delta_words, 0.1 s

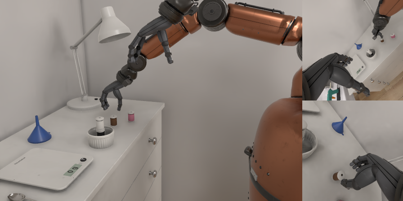R -154 352 1005, 1 100 1, -96 0 29, 43, tips 13 11 104, 18 67 105, 3 67 105, -10 68 102. L 1 120 730, 0 100 0, 96 0 -29, 81, tips 13 10 103, 18 -89 104, 3 -89 105, -11 -90 102. Camera 1230, 0 31 95, 100 1 0

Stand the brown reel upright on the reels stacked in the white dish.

R down 2 open 1t500500500i500500500m500500500r500500500 L right 0
